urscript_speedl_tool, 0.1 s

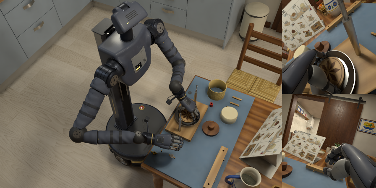R 101 1351 700, 75 65 13, 63 -66 -40, 13, tips 15 33 124, 22 61 125, 4 61 125, -12 62 122, -28 64 109. L 173 1470 932, -3 100 -5, -82 0 58, 96, tips 15 10 124, 21 -102 125, 4 -102 125, -13 -98 122, -27 -94 107. Base. Camera 2295, -6 79 60, 100 8 0

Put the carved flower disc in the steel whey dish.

speedl(in_tool([-0.007, -0.001, -0.006, 0.00, 0.00, 0.00]), a=5) # right
rq_move(220) # right
set_thumb([0.000, 0.000, 0.000]) # right
set_index([0.000, 0.000, 0.000]) # right
set_middle([0.000, 0.000, 0.000]) # right
set_ring([0.000, 0.000, 0.000]) # right
set_little([0.000, 0.000, 0.000]) # right
speedl(in_tool([0.000, 0.001, -0.011, 0.00, 0.00, 0.00]), a=5) # left
rq_move(32) # left
set_thumb([0.000, 0.090, -0.020]) # left
set_index([0.001, -0.052, -0.010]) # left
set_middle([0.000, -0.051, 0.000]) # left
set_ring([0.000, -0.021, 0.000]) # left
set_little([0.000, 0.000, 0.000]) # left
set_base([0.000, 0.000, 0.00])
